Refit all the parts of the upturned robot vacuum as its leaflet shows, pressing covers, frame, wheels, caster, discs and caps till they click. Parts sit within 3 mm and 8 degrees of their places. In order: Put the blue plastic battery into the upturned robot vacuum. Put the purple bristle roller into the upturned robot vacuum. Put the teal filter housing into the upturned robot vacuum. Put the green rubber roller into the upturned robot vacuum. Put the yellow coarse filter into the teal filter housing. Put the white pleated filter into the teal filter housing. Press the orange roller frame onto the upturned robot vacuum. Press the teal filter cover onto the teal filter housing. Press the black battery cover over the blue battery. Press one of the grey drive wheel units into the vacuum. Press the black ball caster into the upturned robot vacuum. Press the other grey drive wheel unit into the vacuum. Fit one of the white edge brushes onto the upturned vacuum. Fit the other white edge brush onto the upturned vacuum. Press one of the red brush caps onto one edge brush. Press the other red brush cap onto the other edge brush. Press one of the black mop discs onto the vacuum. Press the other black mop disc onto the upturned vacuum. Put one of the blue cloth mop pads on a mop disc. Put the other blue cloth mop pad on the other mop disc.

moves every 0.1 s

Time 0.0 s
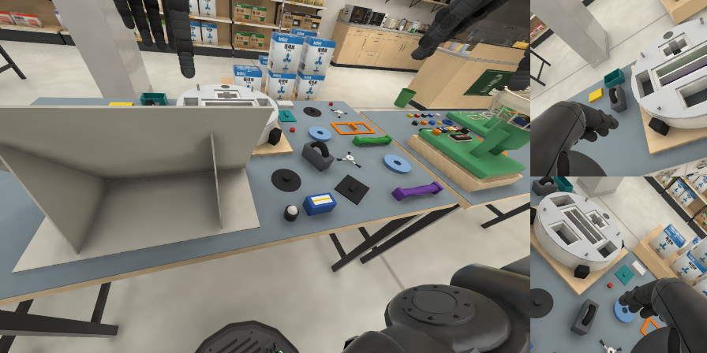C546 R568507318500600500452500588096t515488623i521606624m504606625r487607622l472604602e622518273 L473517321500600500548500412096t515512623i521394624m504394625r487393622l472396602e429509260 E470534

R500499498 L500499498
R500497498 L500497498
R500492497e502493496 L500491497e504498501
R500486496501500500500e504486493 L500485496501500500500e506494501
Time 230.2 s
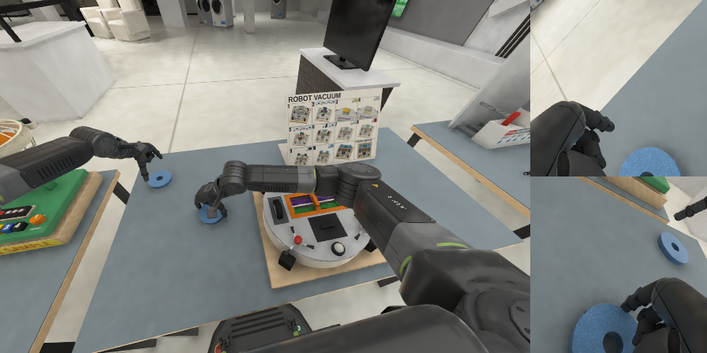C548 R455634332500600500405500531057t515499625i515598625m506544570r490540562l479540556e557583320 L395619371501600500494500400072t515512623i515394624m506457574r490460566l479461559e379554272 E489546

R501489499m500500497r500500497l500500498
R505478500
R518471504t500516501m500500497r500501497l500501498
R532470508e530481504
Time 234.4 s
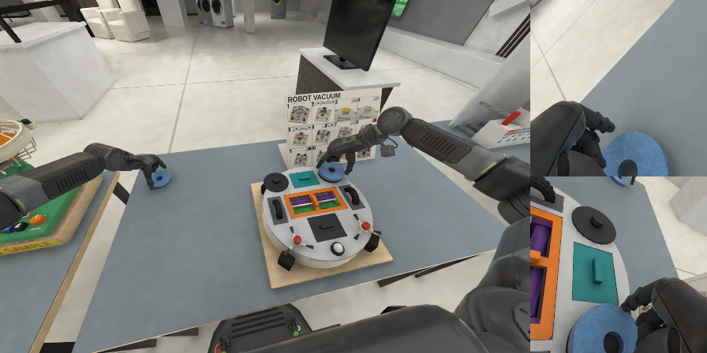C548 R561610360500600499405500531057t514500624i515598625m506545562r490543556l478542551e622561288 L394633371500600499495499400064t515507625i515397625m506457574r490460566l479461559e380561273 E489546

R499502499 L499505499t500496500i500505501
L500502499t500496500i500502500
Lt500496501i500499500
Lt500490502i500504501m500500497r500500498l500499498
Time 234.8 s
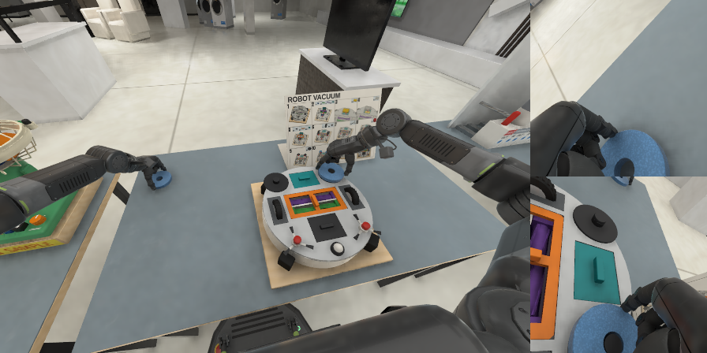C548 R561611360500600499405500531057t514499624i515598625m506545562r490543556l478542551e622561288 L393634371500600500495500400059t515504624i515403626m506457574r490460566l479461559e380561273 E489546

Lt500484502i500510502r500500497l501500497
Li501512502m500500497l501499497
Lt501486501m500500497r500500497l501499498
Lm500500497r500500497l501499498
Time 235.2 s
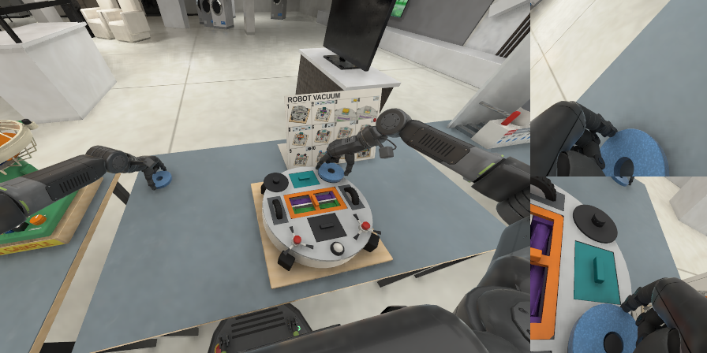C548 R561611360500600499405500531057t514499624i515598625m506545562r490543556l478542551e621562288 L393634371500600500495500400057t515502625i515403626m506456570r490460563l479460556e380561274 E489546

Rt502512501i500489502 L500499499m500500497l500500498
R500499499t501504501i500496501 L500490499i500512502m500500497r500500497l500500498
R500500499t500499500i500501500 L503481498501501500500
Rt499499500i500501500 L517478496501505500500m500500497r499499497l500499498e496486497
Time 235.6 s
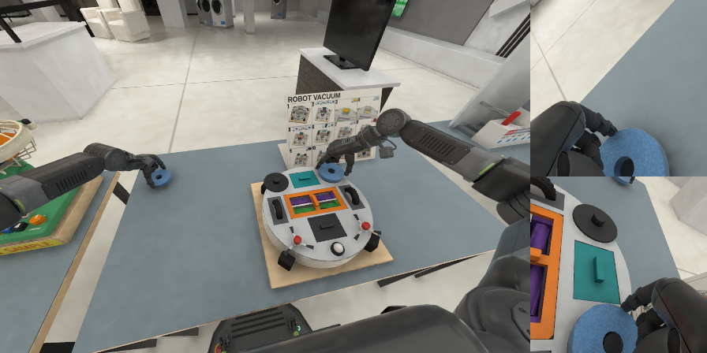C548 R561612360500600499405500531059t515498624i515600625m506545562r490543556l478542551e622562288 L394631371500600500494500400056t515501625i515402626m506456567r491460559l479460553e379560272 E489546

Rt499498500i500501500 L533481493500509500500
Ri500502500 L546484492500512500500
R500497499t500494500i500504499m500500502r500499502l500499501 L553485491500513500500m500499498r500499499l500499499
R500489499t500491499i500504499m500499506r500497503 L557486490500514500500
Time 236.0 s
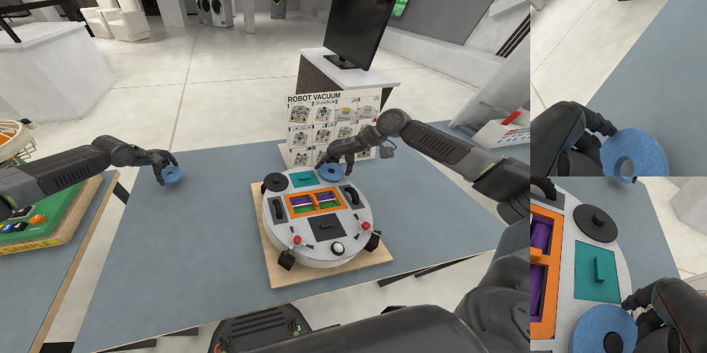C548 R561611360500600499405500531064t514495624i515603625m506545563r490542556l478542551e622561288 L412624368500600500479500402057t515501625i515402626m506456564r490459557l479459552e379556273 E489546

R501480498500502500500t501493498m500499508r500498506l501498505 L557486489500515500500e508492511
R505477494500508500500t501496499m500499507r500499504l501499503 L557486489500515500500r500499499e509491511
R509479489500515500500m500500505r500500503l501499506 L556486489500515500500e511493513
R513483486500521500500m500500504r500501504 L556487488499515499500e514495516
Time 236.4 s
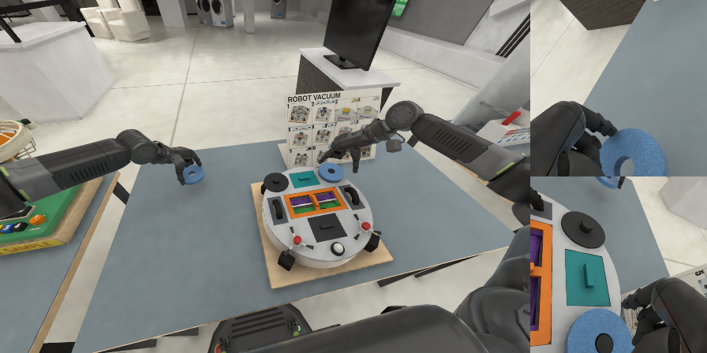C548 R563603358500600499409500542072t515487623i515604624m506543572r490540561l479540555e625558284 L436619363499600500458500409057t515501625i515402626m506455563r490458556l478458551e383553278 E489546

R514488485500524500500l500499504 L556486489499515499500
R515490484500525500500r500500502l500500502 L557487490500515500500
R515492484501525499500r500500502l500500501 L557487490500515500500
R515492484501525499500 L556486489500514499500e524494520
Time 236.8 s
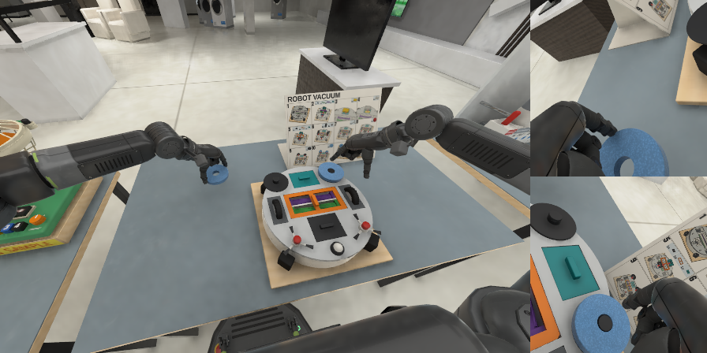C548 R570599352500600499430500571072t515487623i515604624m506543574r490540565l478539559e630553272 L460613359499600500439499420057t515501625i515402626m506455563r490458556l478458551e390551285 E489546

R514493484500524500500r500500501 L555486489500514499500e526493520
R512493486500522500500 L555486489500514500500e528495520
R510496488500519500500 L555488489500515500500e532498521
R508497491500515500500 L556487490500515499500e533497519
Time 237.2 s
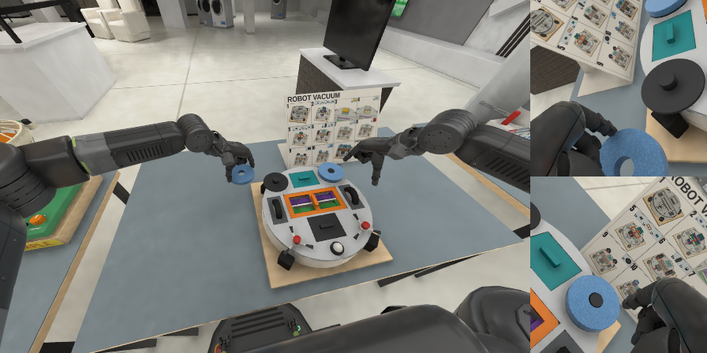C548 R575597347500600500456500590072t515487623i515604624m506543574r490540566l478539560e633550262 L483608355499600500424499435057t515501625i515402626m506455563r490458556l478458551e402549294 E489546

R506500493500510500500 L553488490500514499500
R503501496500505500500 L548492490500513500500
L541496492500511500500
L531501494500508499500
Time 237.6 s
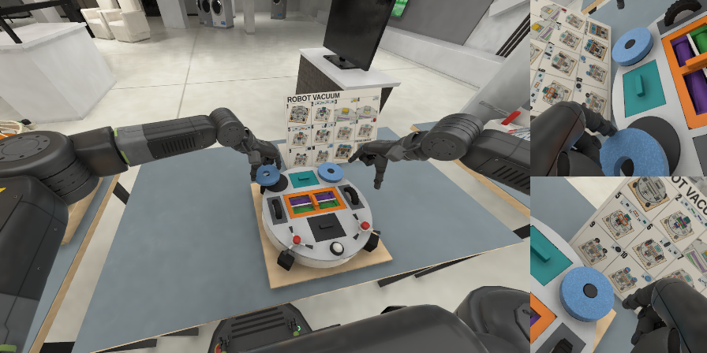C548 R577598345499600500464500593072t515487623i515604624m506543574r490540566l478539560e633549260 L504605351499600499413499450057t515501625i515402626m506455563r490458556l478458551e416549300 E489546

L522504495500506499500
R498498499 L511503497
hold
hold
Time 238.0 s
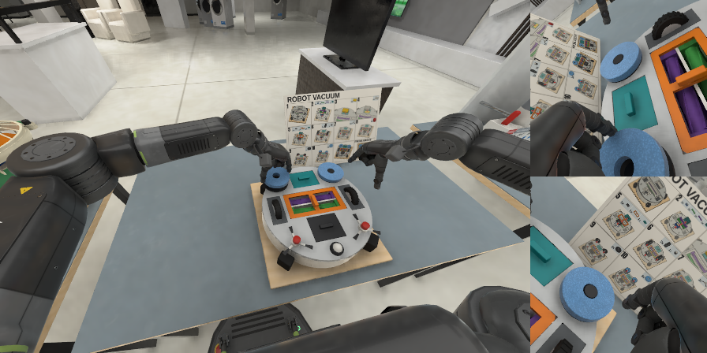C548 R576598345499600500464500593072t515487623i515604624m506543574r490540566l478539560e633549260 L510606350500600499411499455057t515501625i515402626m506455563r490458556l478458551e420551302 E489546

hold
hold
hold
L498499499
L497499499
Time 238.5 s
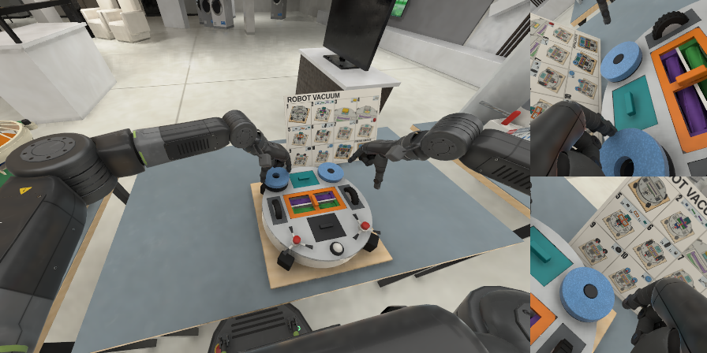C548 R576598345499600500464500593072t515487623i515604624m506543574r490540566l478539560e633549260 L510606350500600499411500455057t515501625i515402626m506455563r490458556l478458551e420551302 E489546

hold
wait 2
L500497500
L501496500499500501500
L501499500
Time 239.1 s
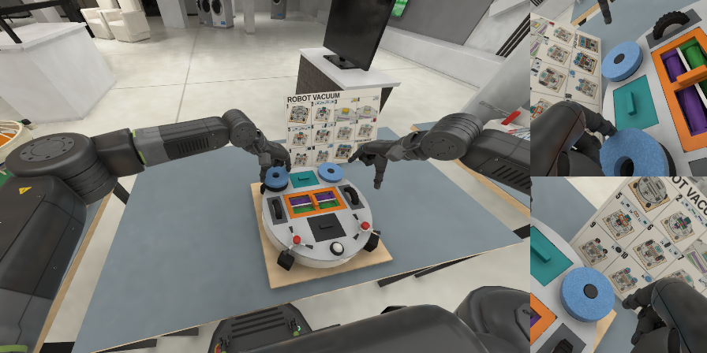C548 R576598345499600500464500593072t515487623i515604624m506543574r490540566l478539560e633549260 L510606350499600499411499455057t515501625i515402626m506455563r490458556l478458551e420551302 E489546

L500505500
L498507500
L498506499
L499505499e501499500
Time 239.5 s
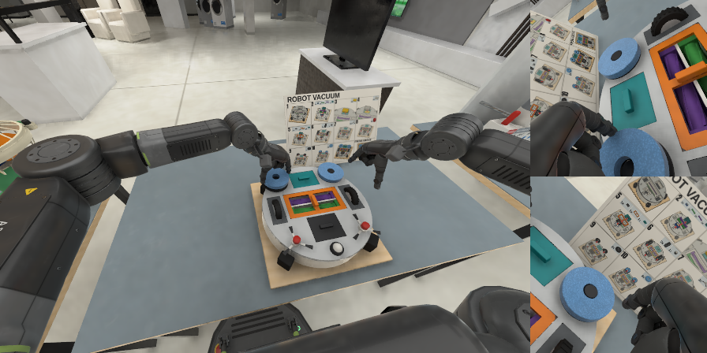C548 R576598345499600500464500593072t515487623i515604624m506543574r490540566l478539560e633549260 L510608350499600498411498455057t515501625i515402626m506455563r490458556l478458551e421552302 E489546

L499505499
L499504499
L499504499
hold
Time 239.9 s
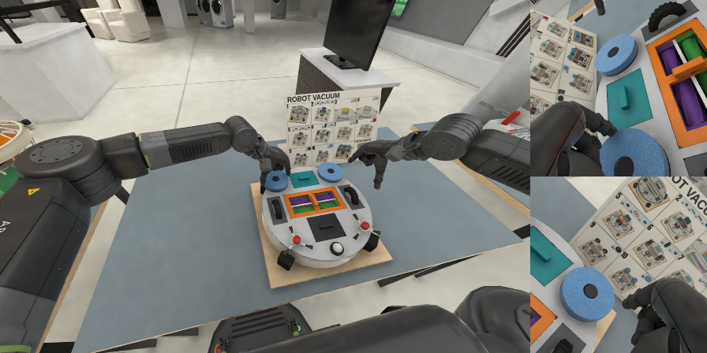C548 R576598345499600500464500593072t515487623i515604624m506543574r490540566l478539560e633549260 L510611350499600498411498455057t515501625i515402626m506455563r490458556l478458551e421553302 E489546

hold
hold
L499500499t501494501i500506502
Lt499500500i500501500
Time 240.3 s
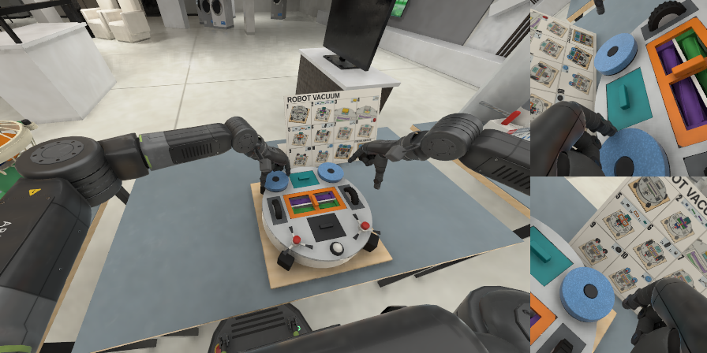C548 R576598345499600500464500593072t515487623i515604624m506543574r490540566l478539560e633549260 L510611350499600498411498455058t516502625i515402626m506455563r490458556l478458551e421553302 E489546

L499500499t500501500i500499500
Lt500501500i500498500
Lt500502500
L499498499t500502500i500498499
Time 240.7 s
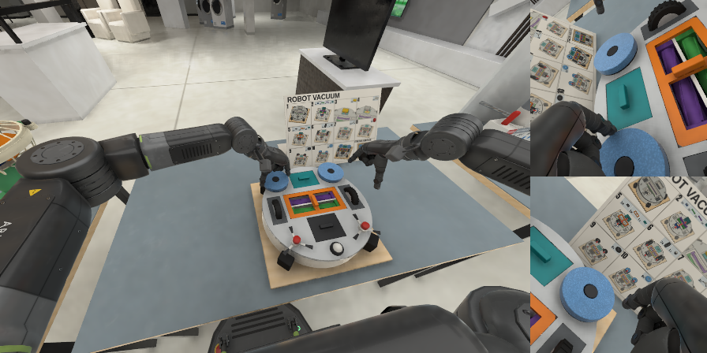C548 R576598345499600500464500593072t515487623i515604624m506543574r490540566l478539560e633549260 L510611350499600498411499455061t515504625i515400626m506455563r490458556l478458551e421553302 E489546

L499489499t500507499i500495499m500501504r500501502l500502502
L497480498500499500500t500507499i500493498m500500506r500502506l501502503
L488473494500496499500t500506499m500500506l501502506
L477473489500493500500i500498499m500500506
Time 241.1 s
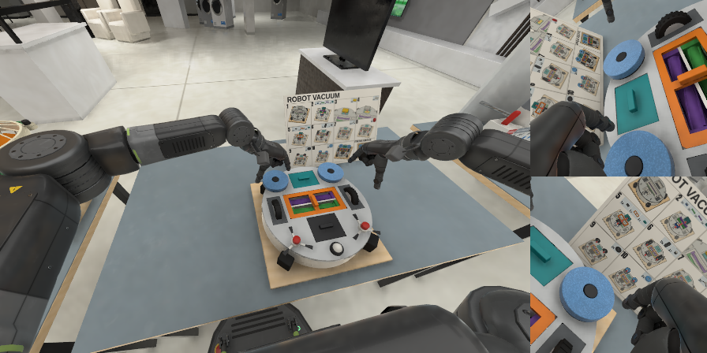C548 R576598345499600500464500593072t515487623i515604624m506543574r490540566l478539560e633549260 L506603349500600498413499452072t515512623i515394624m506456569r490460562l479461556e418550301 E489546

L465474485500489500500m500501505r500500502e465477485
L456476482500486500500r500500502l500500502e460476480
L452478480500485500500m500500502r500500502l500500502e458477475
L452478479500485500500r500500502
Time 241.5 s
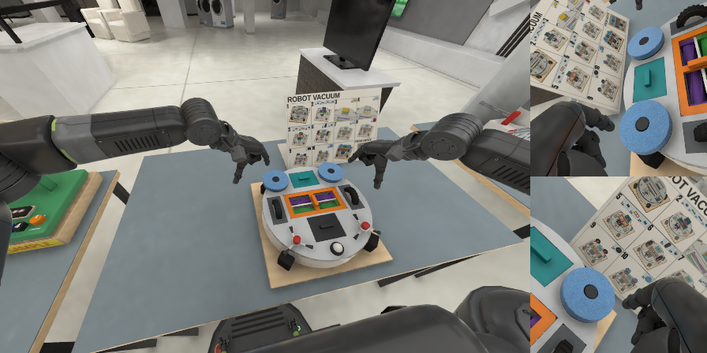C548 R576598345499600500464500593072t515487623i515604624m506543574r490540566l478539560e633549260 L489594342500600499424500435071t515512623i515395623m506457574r490460564l479461559e402540293 E489546

L453479480500486500500r500500502l500500501
L455480481500486500500
L459482483499487500500
L465485485499489500500
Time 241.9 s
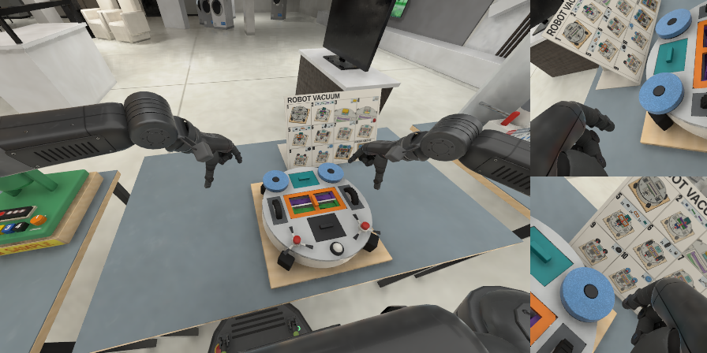C548 R577598345499600500464500593072t515487623i515604624m506543574r490540566l478539560e633549260 L471586335501600499438500421071t515512623i515395623m506456574r490460566l479461559e387536280 E489546

L473491488499492501500e482493479
L480495492500494501500e489494485
L489498495
hold
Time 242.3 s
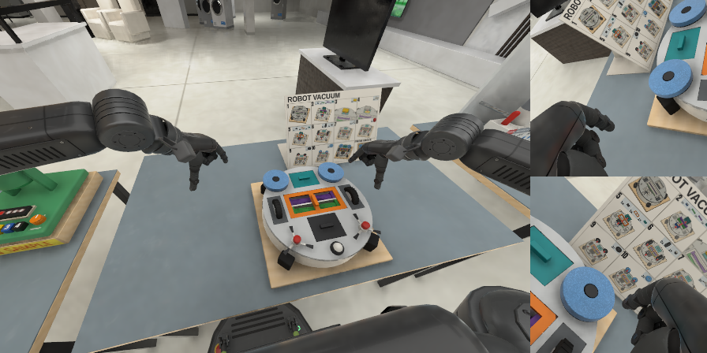C548 R577598345499600500464500593072t515487623i515604624m506543574r490540566l478539560e634549260 L464584332500600499444500417071t515512623i515395623m506456574r490460566l479461559e381533274 E489546

hold
hold
hold
hold
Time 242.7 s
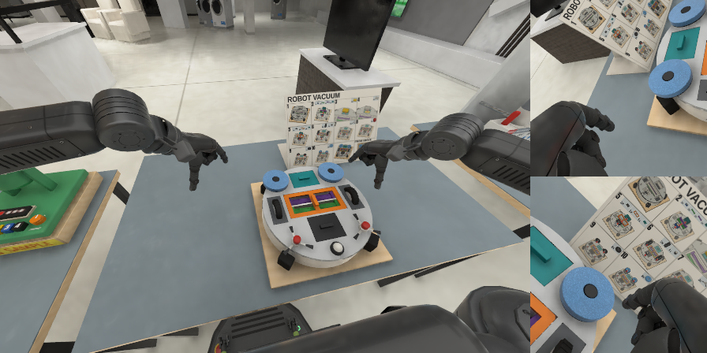C548 R577598345499600500464500593072t515487623i515604624m506543574r490540566l478539560e633549260 L464584332500600499444499417071t515512623i515395623m506456574r490460566l479461559e381533274 E489546

hold
hold
hold
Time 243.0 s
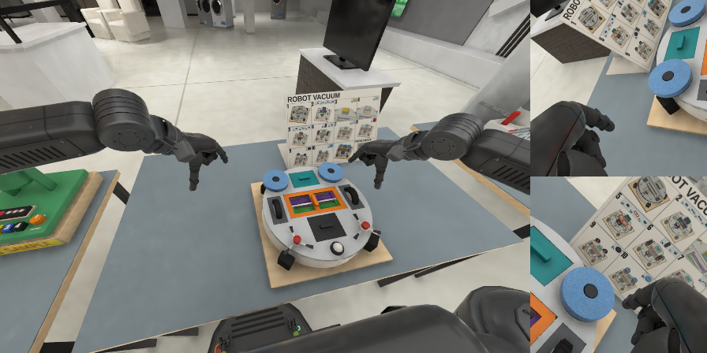C548 R577598345499600500464500593072t515487623i515604624m506543574r490540566l478539560e633549260 L464584332500600499444499417071t515512623i515395623m506456574r490460566l479461559e381533274 E489546

hold
hold
hold
hold
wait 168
done
